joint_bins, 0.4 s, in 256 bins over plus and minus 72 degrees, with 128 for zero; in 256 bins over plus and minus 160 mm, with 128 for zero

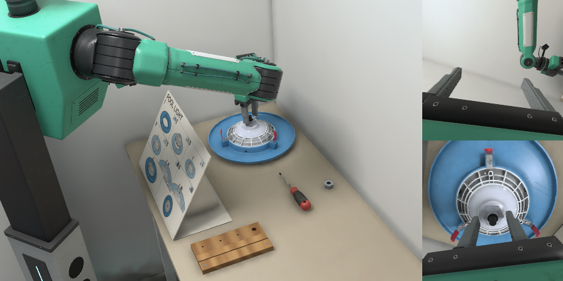R joints 58 42 -83 76 69 -71 -45, 627 -311 103, 0 0 -100, -99 14 0, 48. L joints -13 6 -32 129 68 -23 29, 412 -60 407, 57 -78 27, 14 -23 -96, 110. Torso joints 898. Base. Camera -864 -1083 1202, 69 44 -58, 47 -88 -10

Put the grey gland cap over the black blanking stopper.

130 137 128 138 130 126 129 111 128 128 128 128 128 128 128 255 129 128 128 128
